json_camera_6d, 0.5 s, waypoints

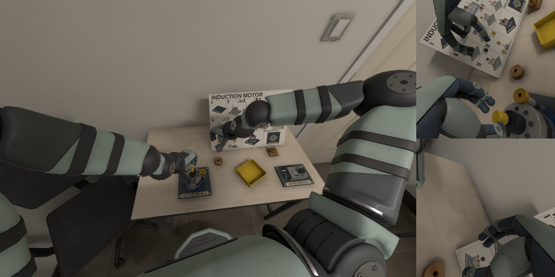R 40 17 595, 0 63 78, -54 -65 53, 40, tips 12 13 104, 20 66 106, 5 65 105, -8 34 56. L -67 112 547, 3 62 79, -39 73 -56, 24, tips 13 -21 104, 20 -58 105, 5 -57 105, -8 -33 55. Base. Head -16 51. Camera 646, 0 -63 -78
{"right": {"position": [0.040, 0.017, 0.595], "rotation": [-0.839, 0.421, -0.344, -0.543, -0.652, 0.529], "gripper": 0.040, "thumb": [0.012, 0.013, 0.104], "index": [0.020, 0.066, 0.106], "middle": [0.005, 0.065, 0.105], "ring": [-0.008, 0.034, 0.056]}, "left": {"position": [-0.067, 0.112, 0.547], "rotation": [0.922, 0.290, -0.258, -0.387, 0.732, -0.561], "gripper": 0.024, "thumb": [0.013, -0.021, 0.104], "index": [0.020, -0.058, 0.105], "middle": [0.005, -0.057, 0.105], "ring": [-0.008, -0.033, 0.055]}, "base": [0.000, 0.000, 0.000], "head": [-0.282, 0.885]}

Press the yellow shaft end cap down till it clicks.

{"right": {"position": [0.040, 0.017, 0.595], "rotation": [-0.839, 0.420, -0.344, -0.543, -0.653, 0.528], "gripper": 0.040, "thumb": [0.012, 0.014, 0.104], "index": [0.020, 0.066, 0.106], "middle": [0.005, 0.066, 0.105], "ring": [-0.008, 0.034, 0.056]}, "left": {"position": [-0.067, 0.110, 0.543], "rotation": [0.921, 0.303, -0.246, -0.390, 0.734, -0.556], "gripper": 0.024, "thumb": [0.013, -0.020, 0.104], "index": [0.019, -0.059, 0.105], "middle": [0.005, -0.058, 0.105], "ring": [-0.008, -0.033, 0.055]}, "base": [0.000, 0.000, 0.000], "head": [-0.282, 0.885]}
